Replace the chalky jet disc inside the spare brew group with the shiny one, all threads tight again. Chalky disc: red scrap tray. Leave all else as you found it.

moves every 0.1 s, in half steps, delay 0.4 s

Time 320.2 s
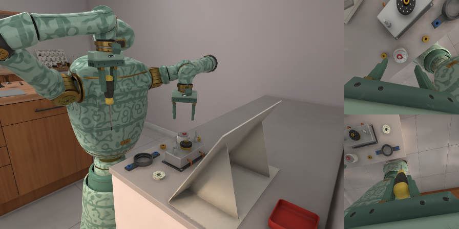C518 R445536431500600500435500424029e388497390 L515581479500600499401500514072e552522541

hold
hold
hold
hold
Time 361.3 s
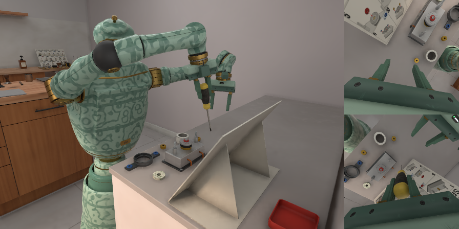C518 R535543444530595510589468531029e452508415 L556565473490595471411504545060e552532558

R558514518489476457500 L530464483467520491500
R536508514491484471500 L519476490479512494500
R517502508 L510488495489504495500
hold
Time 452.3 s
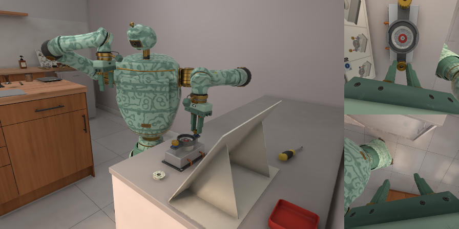C518 R427548491500600500473500404065e359507513 L528584452499600500450500586024e583532498

L502502502498624500500
L502502502498620500500
L502502500498622500500
L502502500496622500500
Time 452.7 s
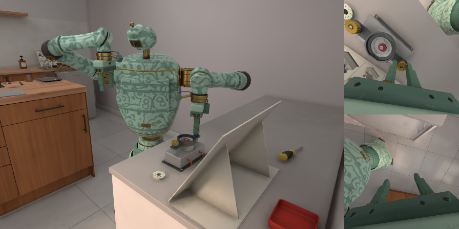C518 R427548491500600500473500404065e359507513 L528584452500600500536500593024e583536497

L502502500496620502500
L502502500498622502500
L500502500498622500500
L500502500498622500500
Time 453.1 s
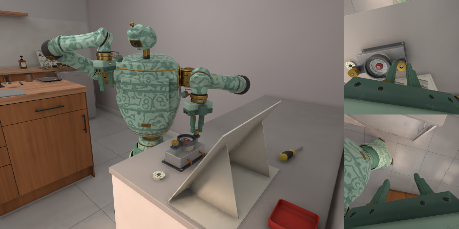C518 R427548492500600500473500404065e359507513 L528584452500600501595500530024e583541496

L500504500498622500500
L500504500498614500500
L500504500500572500500
L498504500500528500500
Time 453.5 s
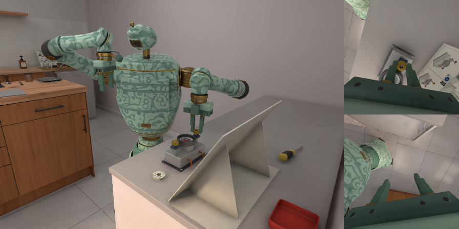C518 R427548491500600500473500404065e359507513 L528584452500600500583500444024e582547496

hold
hold
L500500500
hold
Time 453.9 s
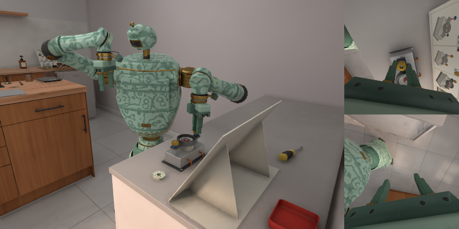C518 R427548492500600500473500404065e359507513 L528584452500600500532500405024e581551495

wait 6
L500500500500500500510
hold
L500502502
L498502504500468500500
L500500502500420500500
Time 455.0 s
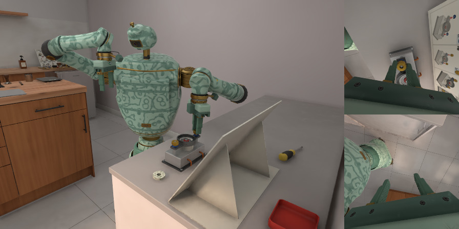C518 R427548492500600500473500404065e359507513 L528584452500600500531500405024e581552495

L500498500500388500500
L500498500500378500500
L500498502500380502500
L500498502502378502500
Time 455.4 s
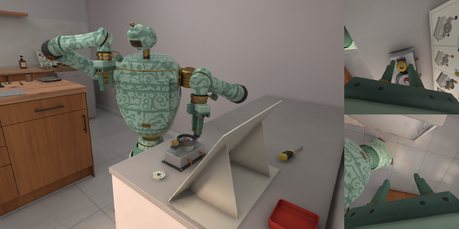C518 R427548491500600500473500404065e359507513 L528584452500600500539500408034e581551495

L500498500502380500500
L500498500502380500500
L500498502500380500500
L500498502500380500500
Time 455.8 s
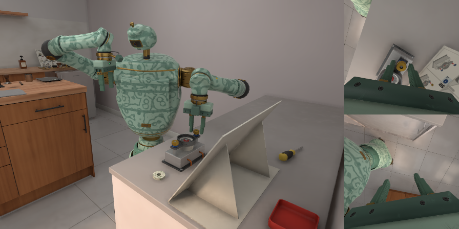C518 R427548491500600500473500404065e359507513 L528584452500600500595500469034e583545496

L500498502502380500500
L500498500502378500500
L500498500500378500500
L500498500500380500500
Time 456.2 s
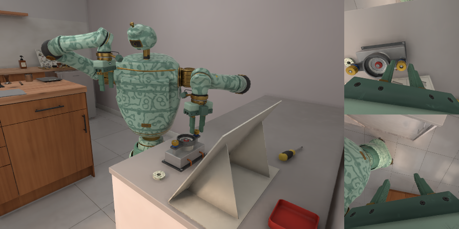C518 R427548491500600500473500404065e359507513 L528584452500600500584500555034e583540497

L500498502500380502500
L500498502502378502500
L500498500502378500500
L500498500502378500500
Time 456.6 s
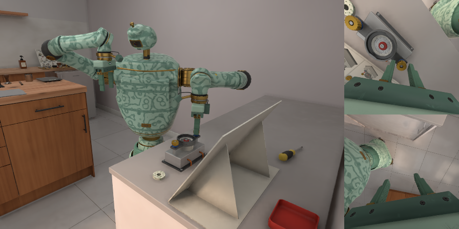C518 R427548491500600500473500404065e359507513 L528584452500600500509500600034e583535498

L500498502500380500500
L500498502500380502500
L500498500500380502500
L500498500500378500500
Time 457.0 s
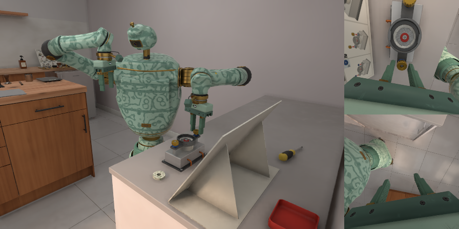C518 R427548491500600500473500404065e359507513 L528584452500600500428500569034e583530498

L500498502502378500500
L500498502500380502500
L500500500500380502500
L500500502500380500500
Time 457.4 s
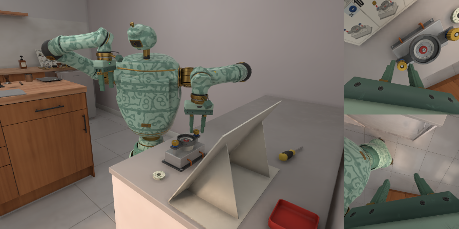C518 R427548491500600500473500404065e359507513 L528584452499600500401499487034e583526499

L500498502500408500500
L500498502500458500466
hold
hold
